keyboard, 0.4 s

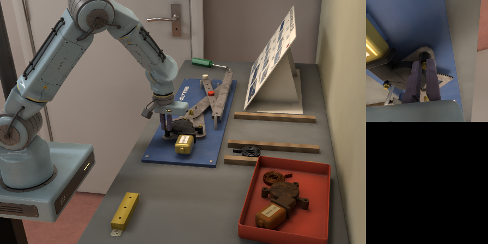R -85 675 1295, 0 100 0, -94 0 33, 9. Base. Camera 727, -2 46 89, 100 4 0

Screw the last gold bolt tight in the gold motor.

> a1 w3 e30 x9
